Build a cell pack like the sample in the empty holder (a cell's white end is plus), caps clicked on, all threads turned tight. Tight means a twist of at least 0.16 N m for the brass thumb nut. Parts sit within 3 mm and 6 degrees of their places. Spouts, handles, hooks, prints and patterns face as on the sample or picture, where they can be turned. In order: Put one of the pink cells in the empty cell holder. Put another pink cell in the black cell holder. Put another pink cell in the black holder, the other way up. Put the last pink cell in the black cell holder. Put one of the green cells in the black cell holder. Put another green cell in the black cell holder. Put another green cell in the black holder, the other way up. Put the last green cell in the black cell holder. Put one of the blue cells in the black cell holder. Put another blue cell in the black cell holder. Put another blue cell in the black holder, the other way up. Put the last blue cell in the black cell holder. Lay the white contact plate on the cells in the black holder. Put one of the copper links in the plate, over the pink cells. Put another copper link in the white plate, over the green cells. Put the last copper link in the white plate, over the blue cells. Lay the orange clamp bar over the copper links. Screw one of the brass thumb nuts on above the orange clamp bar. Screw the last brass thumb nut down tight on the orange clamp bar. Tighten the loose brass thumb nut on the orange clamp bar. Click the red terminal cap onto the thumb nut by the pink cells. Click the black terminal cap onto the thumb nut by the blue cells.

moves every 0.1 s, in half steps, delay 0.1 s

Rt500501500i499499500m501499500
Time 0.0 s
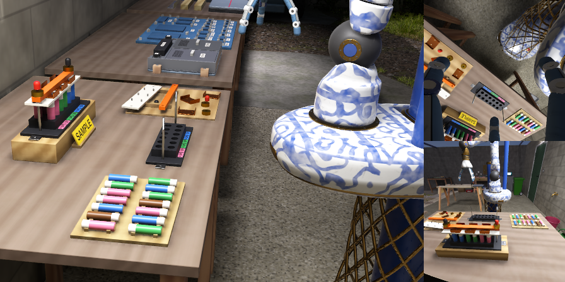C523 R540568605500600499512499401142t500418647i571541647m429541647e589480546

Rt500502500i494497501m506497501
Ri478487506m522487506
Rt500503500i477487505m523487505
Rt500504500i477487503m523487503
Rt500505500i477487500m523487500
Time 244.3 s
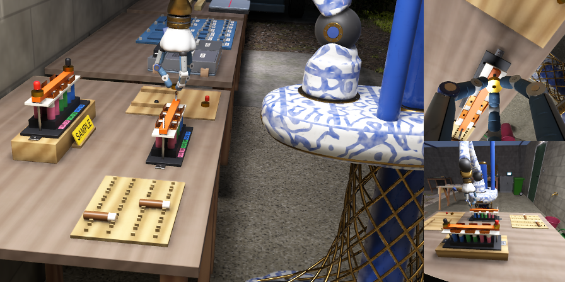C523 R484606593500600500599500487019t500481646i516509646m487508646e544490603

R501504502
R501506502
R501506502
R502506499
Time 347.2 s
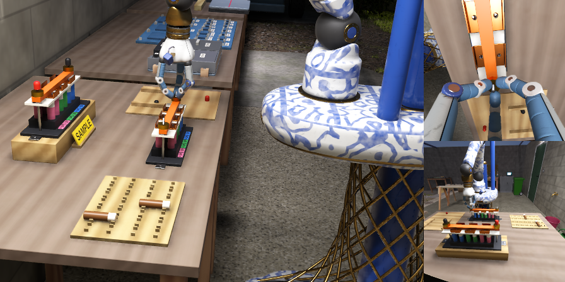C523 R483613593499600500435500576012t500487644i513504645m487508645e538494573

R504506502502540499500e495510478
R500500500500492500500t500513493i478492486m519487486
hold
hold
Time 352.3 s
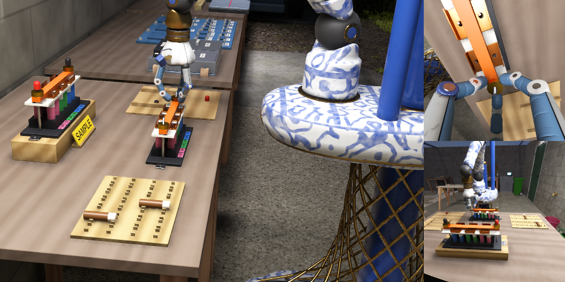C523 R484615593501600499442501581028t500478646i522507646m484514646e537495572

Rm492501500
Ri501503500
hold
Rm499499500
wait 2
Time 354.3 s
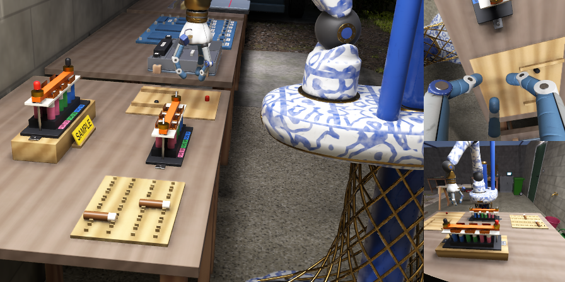C523 R495609627500600499434501575044t500470646i526514646m474515646e540491589

R537550599503492500500e461532560
R530552584503492500500e468532559
R521544560501494502500e476528550
R514536540501496502500
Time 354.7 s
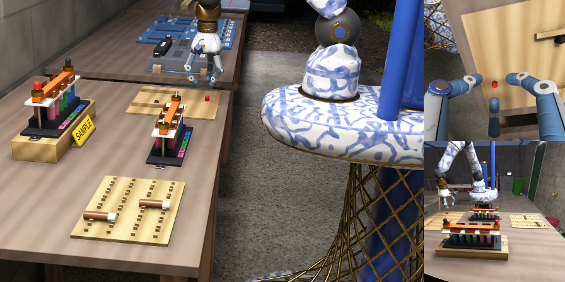C523 R503621648500600500429500571044t500470646i526514646m474515646e532498602

R508520519
R503508507
hold
hold
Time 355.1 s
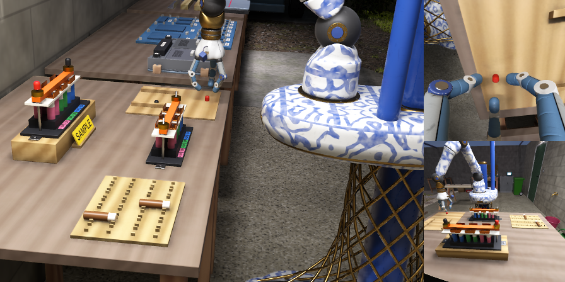C523 R505626654499600500428499569044t500470646i526514646m474515646e530501607

R498514504
R496528511t500504500i496498500m504498500
R498534510
R498528501i496498500
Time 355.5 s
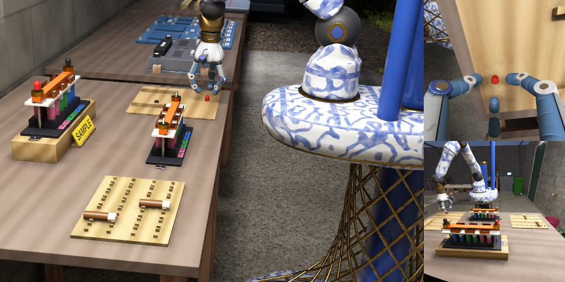C523 R504630655499600500428499570040t500472646i524514646m476514646e527504610

R502520499t500504500i496498500m504498500
R500512500i496498500
R500508500t500504500i496498500m504498500
Rt500504500i496498500m504498500
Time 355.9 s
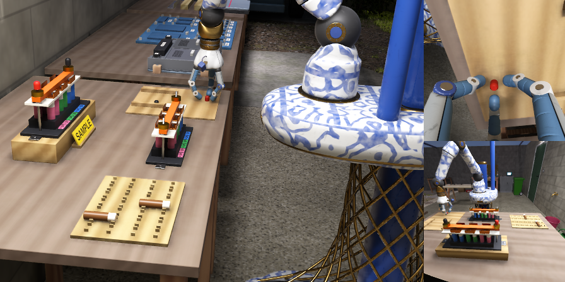C523 R504634655499600500428499570030t500477646i520511646m480512646e526506612

Ri496498500m504498500
Rt500504500i496498500m504498500
Rt500504500i496498500m504498500
Ri496498500m504498500
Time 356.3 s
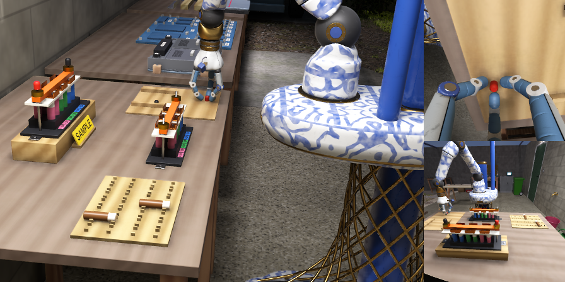C523 R504634655499600500428499570020t500482646i515509646m484509646e526506612

Rt500504500i496498500m504497500
Ri496497500m504497500
Rt500504500i496497500m504497500
Rt500499500i499499499m501499499
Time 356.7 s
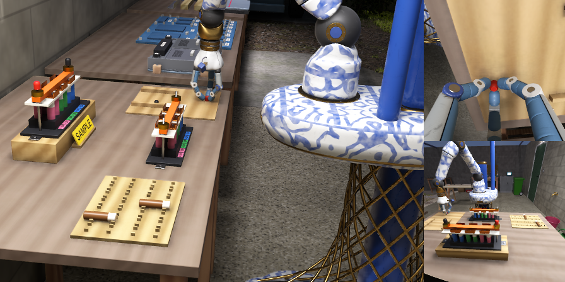C523 R504634655499600500428499570012t500485646i512507647m488507647e526506612

Rt500505498i493496496m507496496
Rt500510495i487493492m513493492
Rt500513493i484491490m516491490
Rm515492491
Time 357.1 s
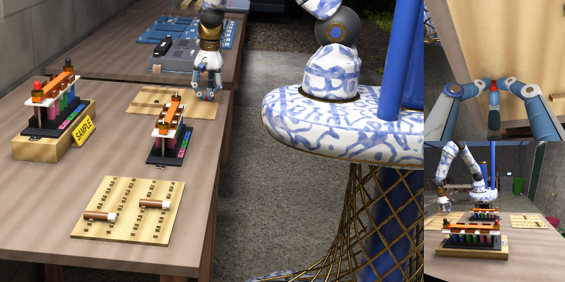C523 R504634655499600500428499570009t500486646i510506646m489506646e526506612

Rt500511494i486491491
hold
Rm514491491
R500498500
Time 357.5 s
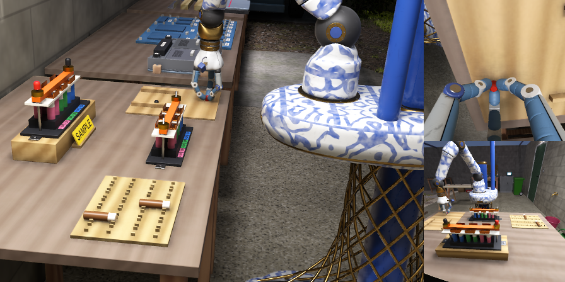C523 R504634655499600500428499570008t500487645i510506646m490506646e526506612

R500486500
R499470496499498498500
R494456477499490498500
R489446455500478500500
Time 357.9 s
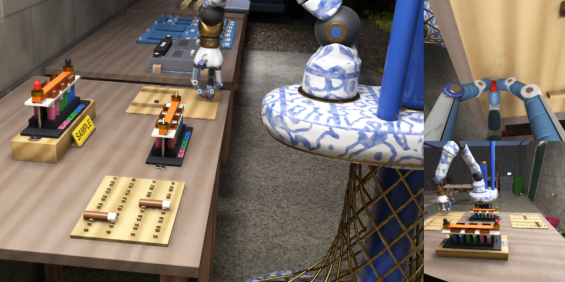C523 R504630654500600500427500568008t500487646i510506646m490506646e528502608

R484442426500466500500
R476440401500454500500
R473442391500450500500
R473442388499448498500
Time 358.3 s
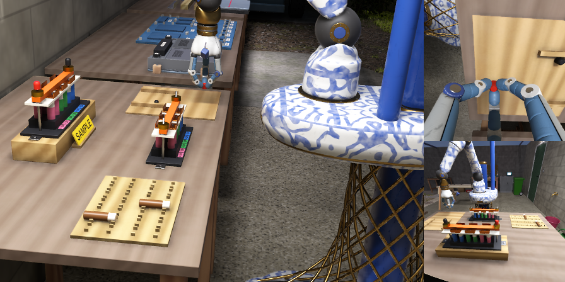C523 R501619640499600500413499550008t500487646i510506646m490506646e535495599

R472442386499448498500
R472444383499446498500
R473454381499446498500
R470466377497446500500
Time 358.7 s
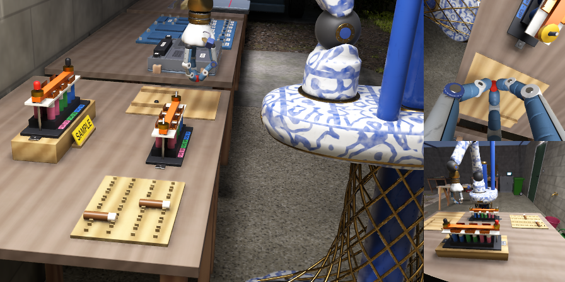C523 R495605612499600501400499507008t500487646i510506646m490506646e550486587

R468482372497446500500
R468494366499444498500
R468500366499444498500
R467500362497444500500e480514457
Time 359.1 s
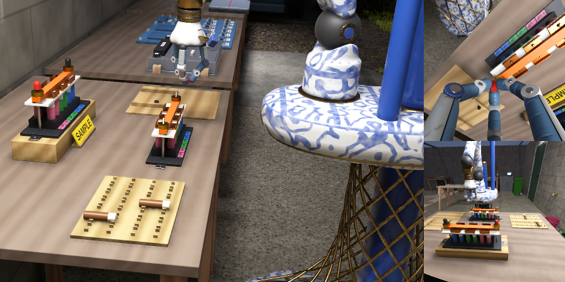C523 R488602584500600501406500466008t500487646i510506646m490506646e550487580

R467500362498444501500
R468502366498444501500
R473508381498450501500
R479514404497460500500
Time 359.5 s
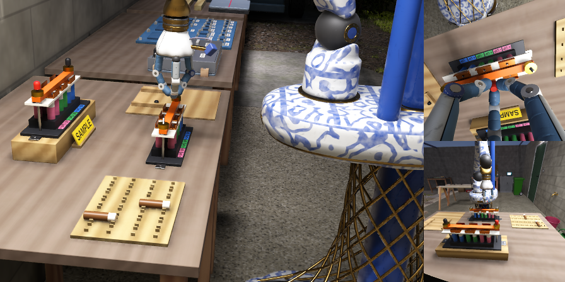C523 R482602555500600501428500431008t500487646i510506646m490506646e544492570

R485518437497472500500
R492518468498486501500
R497510490498496501500i486490490
hold
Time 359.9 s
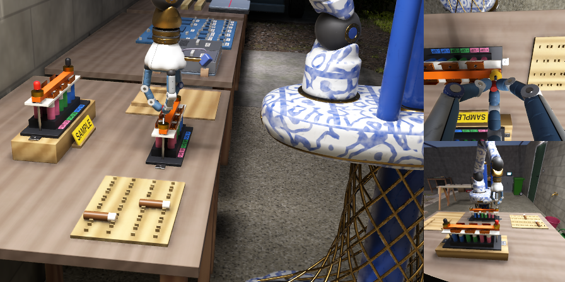C523 R479605544500600500440500420008t500487646i510506646m490506646e541495567

hold
hold
Ri487490491
R501502502
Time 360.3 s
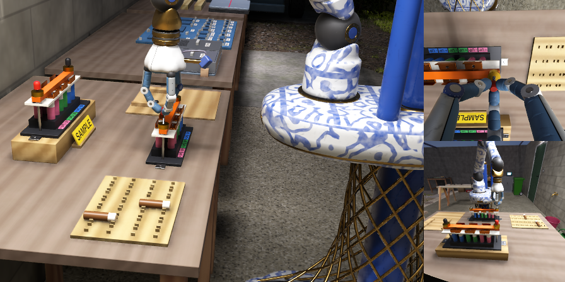C523 R479605543500600499441500420008t500486646i510505646m490506646e541495567

R503506497
R503508497
R499508498
R496506501
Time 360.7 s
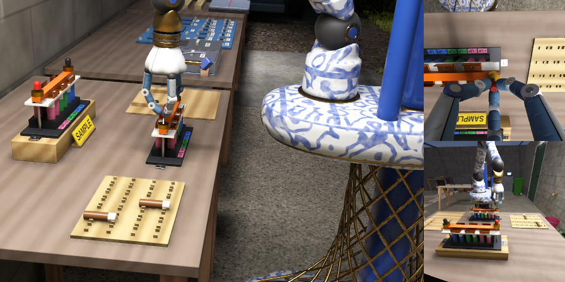C523 R480607543500600499440500420008t500486646i510505646m490506646e540495566

R496506501
R497506500
R500508500
R503508500
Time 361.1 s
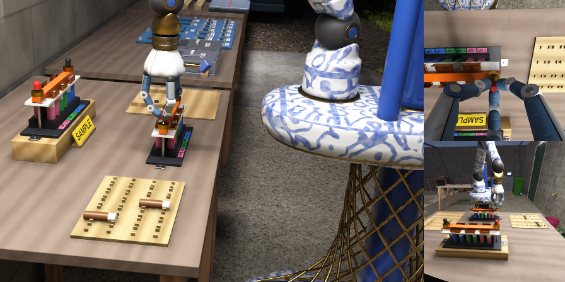C523 R479608543500600499440500420008t500486646i510505646m490505646e539496566

hold
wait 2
Rt500506497i493495496m507496496
R500500500t500499500i499500500m501500500
Ri501500500m499500500
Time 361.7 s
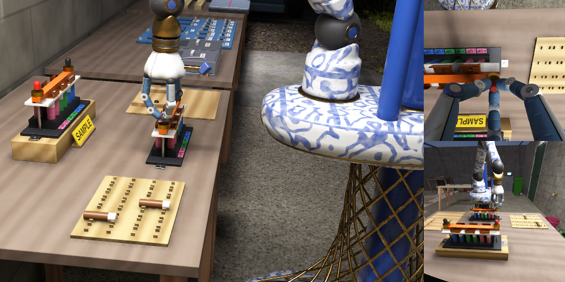C523 R479609543500600499440499420009t500486646i510505646m490506646e539496566

Rt500499500i501501500m499501500
Ri501500499
hold
Rt500500499m500500499
